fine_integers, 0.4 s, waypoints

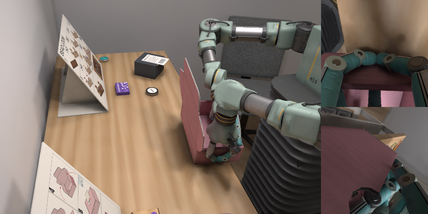R 443 64 62, 6 86 -50, 1 50 87, 45, tips 0 34 130, 15 26 156, -11 25 155. L 496 90 30, 1 0 -100, 88 48 1, 7, tips 0 11 144, 8 0 142, -13 -7 145. Base. Camera 850 680 675, -21 -79 -57, -97 23 4
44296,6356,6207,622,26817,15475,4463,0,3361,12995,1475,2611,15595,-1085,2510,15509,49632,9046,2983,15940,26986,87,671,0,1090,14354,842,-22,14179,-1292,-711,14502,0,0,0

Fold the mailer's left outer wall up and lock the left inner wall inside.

44321,6231,4430,808,27319,14958,2884,0,3327,13038,1159,-138,15305,-1854,-950,15231,49612,8876,2523,16039,26991,40,0,100,498,14064,323,30,13941,-576,-312,14251,7,-7,-1
